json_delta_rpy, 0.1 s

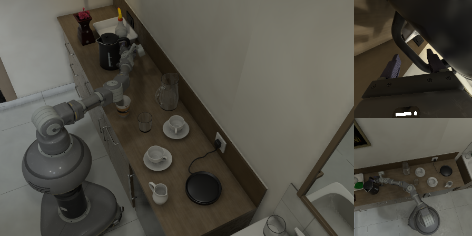R 874 -28 122, 90 35 -26, -18 84 51, 70. Camera -773 -796 1530, 63 16 -76, 30 -95 6

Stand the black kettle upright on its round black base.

{"arm": {"position": {"x": 6.1, "y": 2.7, "z": -1.2}, "rotation": {"roll": 0.2, "pitch": -0.3, "yaw": -0.3}, "grip": 0.54}}
